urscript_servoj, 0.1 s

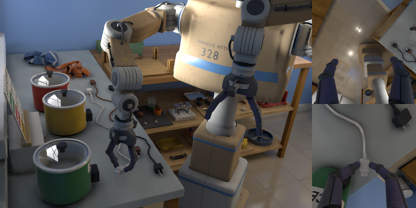R joints 87 14 -111 66 -67 3 53, 474 -200 60, 6 0 -100, -1 100 0, 19, tips 0 -17 145, 0 19 146. L joints 126 7 -114 92 -70 35 -96, 393 115 288, 0 0 -100, 0 -100 0, 126, tips 0 75 146, 0 -74 147. Torso joints 586. Base. Camera 1220 263 738, -81 -38 -45, -45 89 6
servoj([1.5245, 0.2478, -1.9298, 1.1535, -1.1698, 0.0506, 0.9228]) # right
rq_move(217) # right
set_thumb([0.000, -0.017, 0.145]) # right
set_index([0.000, 0.019, 0.146]) # right
servoj([2.2066, 0.1170, -1.9899, 1.6009, -1.2165, 0.6117, -1.6805]) # left
rq_move(0) # left
set_thumb([0.000, 0.075, 0.146]) # left
set_index([0.000, -0.074, 0.147]) # left
set_torso([0.586])
set_base([0.000, 0.000, 0.0000])

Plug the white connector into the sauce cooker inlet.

servoj([1.5075, 0.2602, -1.8537, 1.1406, -1.2457, -0.0045, 1.2088]) # right
rq_move(246) # right
set_thumb([0.000, 0.011, 0.130]) # right
set_index([0.000, -0.023, 0.121]) # right
set_base([0.000, 0.000, 0.0001])
